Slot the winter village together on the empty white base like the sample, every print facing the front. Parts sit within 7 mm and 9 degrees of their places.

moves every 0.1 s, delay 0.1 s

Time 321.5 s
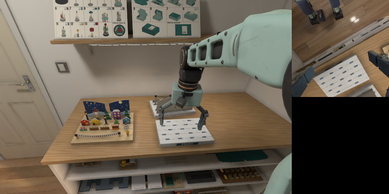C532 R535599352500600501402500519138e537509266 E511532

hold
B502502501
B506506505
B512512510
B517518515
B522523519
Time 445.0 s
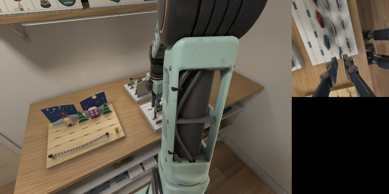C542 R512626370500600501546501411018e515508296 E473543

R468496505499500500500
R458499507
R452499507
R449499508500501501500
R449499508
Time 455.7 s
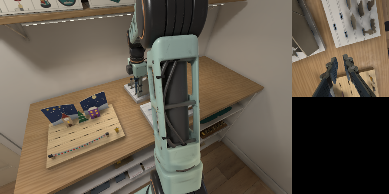C542 R487619390500600501545501411018e508514311 E473543

R449500482
R449499482
R449499482
R449499483
R449500483
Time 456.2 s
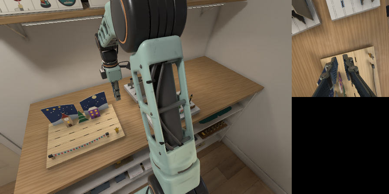C542 R457619379500600501545501411018e498515309 E473543

R448500482
R450499483
R450499483
R449500483
R448500482e472512501
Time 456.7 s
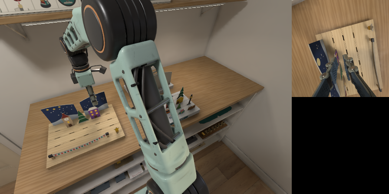C542 R431618370500600501545501411018e489518309 E473543

R449500482
R450499483
R452499484
R460501486
R467504489
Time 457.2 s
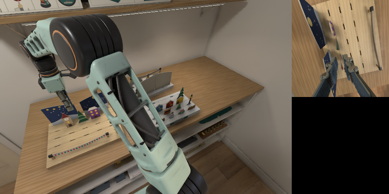C542 R403618360500600501545501411018e472527310 E473543

R478507493
R487509496500500500500
R495507498
hold
hold
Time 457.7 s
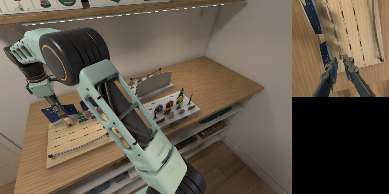C542 R396621358500600501545501411018e467531311 E473543

hold
hold
R499504501
R499509501500501501500
R499516501
R500519500
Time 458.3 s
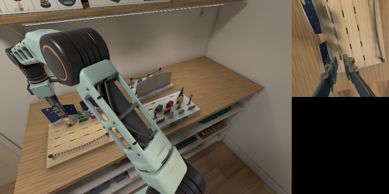C542 R396623359499600501545501411018e467531311 E473543

R500517500
R500512500
R500507500
hold
R500501500
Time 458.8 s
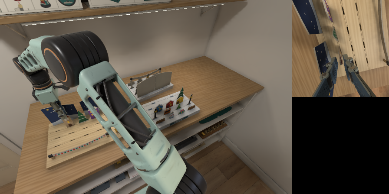C542 R396631359499600501544501410018e466533312 E473543

R500500500500500500482
hold
hold
hold
hold
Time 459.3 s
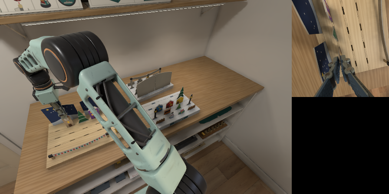C542 R396631359499600501544501410003e466533312 E473543

hold
R500499500
R500495500
R500489500
R501482500
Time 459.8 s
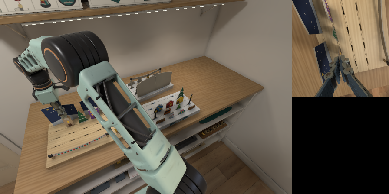C542 R396629359499600501544501410002e467533312 E473543

R502477499
R511480496
R522488494
R533494497
R541497502
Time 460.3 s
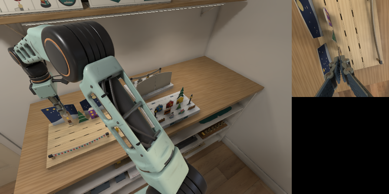C542 R401621357499600501544502410002e472527309 E473543

R549499508
R553500512
R554500515
R553499516
R553499518
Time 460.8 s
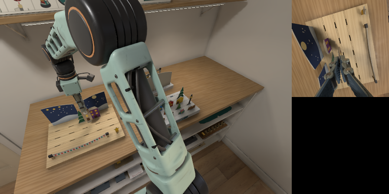C542 R426620362498600501544502410002e487517306 E473543

R552499518
R552499519
R551499519
R552500520
R551500521
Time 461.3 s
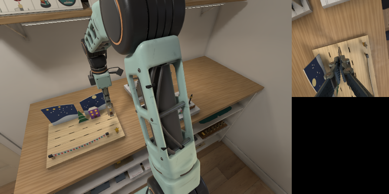C542 R458620373499600501544501410002e501513304 E473543

R550499521500499499500
R551499521
R551499521
R551500520
R551500521
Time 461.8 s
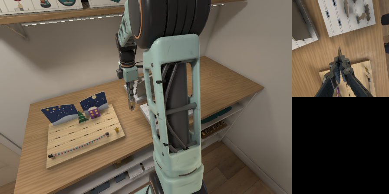C542 R485619384499600501545501411002e508513307 E473543

R552499521500499499500
R551499521e509505513
R551500520
R550500520
R551499520
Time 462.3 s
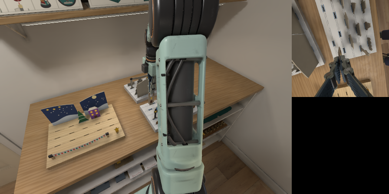C542 R511619394500600500546500411002e514515313 E473543

R549499519
R545500517
R538502513
R528505509
R517507506
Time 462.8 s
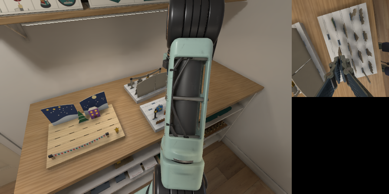C542 R537620404500600500546500411002e523521323 E473543

R509509504
hold
hold
hold
R500500500
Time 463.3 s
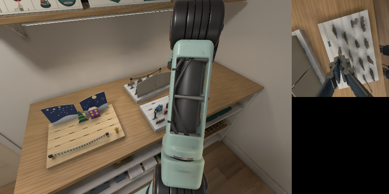C542 R541622405501600500546500411002e524522324 E473543

R500501500
hold
R499502500501500501500
R499504500
R500506500
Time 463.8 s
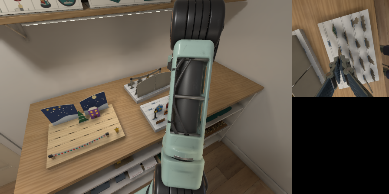C542 R540623405500600501546501411002e524522324 E473543

R499509500
R499511500
R500512500
R500510500
R500506500
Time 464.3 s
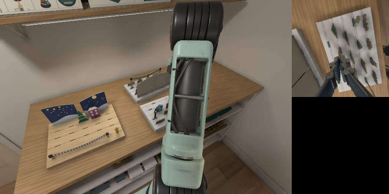C542 R540629405500600501546501411002e524523326 E473543

hold
hold
R500500500500500500512
hold
hold
R500500500
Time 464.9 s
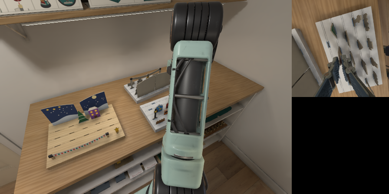C542 R540629405500600501546501411018e524523326 E473543

R500497500
R500492500
R500485500
R500477500
R496476499
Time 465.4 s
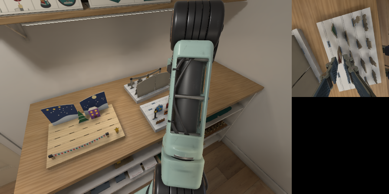C542 R540626405500600501546501411018e524522324 E473543

R488482496
R477490494
R466497491
R458501488
R450503486
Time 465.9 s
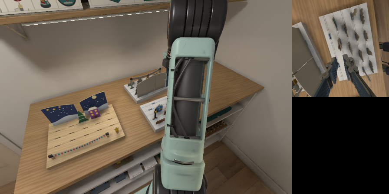C542 R531618402500600502546502411018e520519319 E473543

R447503485
R446503485
R446503486499501500500
R445503485
R445504485
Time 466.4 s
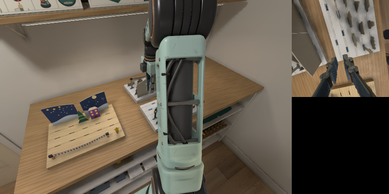C542 R503619395500600501545501411018e512515313 E473543

R446504485e481500495
R445503485500501501500
R446503485
R445503485
R446504486
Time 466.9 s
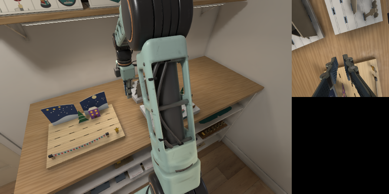C542 R470621386500600501544501410018e500516311 E473543

R445503485
R446503485
R447503486
R448504486
R455504488
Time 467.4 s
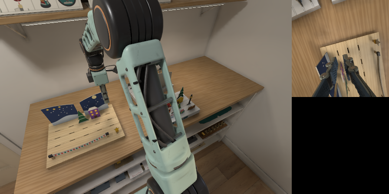C542 R444623379500600501545501410018e491519312 E473543

R464505490
R475508493
R487510496
R495508499
hold
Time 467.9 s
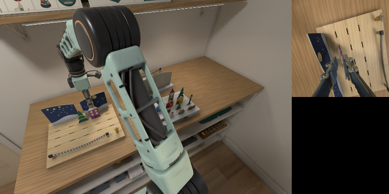C542 R427627374499600501545501410018e482524314 E473543

hold
R500500500
hold
R500502500
R501506500
R501511500499500499500
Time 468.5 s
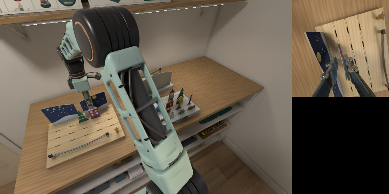C542 R426628374499600501545501410018e482524314 E473543

R501517500
R500518500
R500514500
R500509500
R500505500
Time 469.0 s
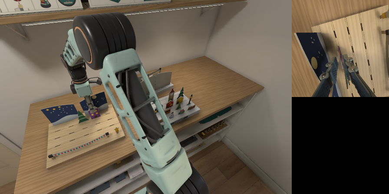C542 R426636374500600500545500410018e480527317 E473543

R500502500
hold
hold
R500500500500500500482
hold
hold
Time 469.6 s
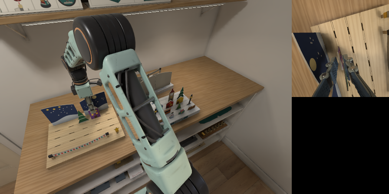C542 R426637374500600500545500410016e480527317 E473543

hold
hold
hold
R500499500
R500495500
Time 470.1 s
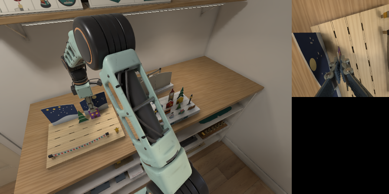C542 R426637374500600500545500410002e480527317 E473543

R500490500
R500482500
R502478500
R510480502
R519486505
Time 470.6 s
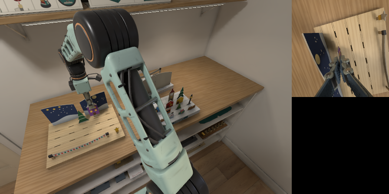C542 R427628374500600500545500410002e482525315 E473543

R530494507
R538498509
R545499511e518490494
R549499511
R551499512
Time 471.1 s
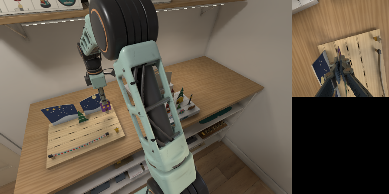C542 R449626379499600500545501410002e493518312 E473543

R552499512
R552499512
R551499512
R551499512500499500500
R551499512
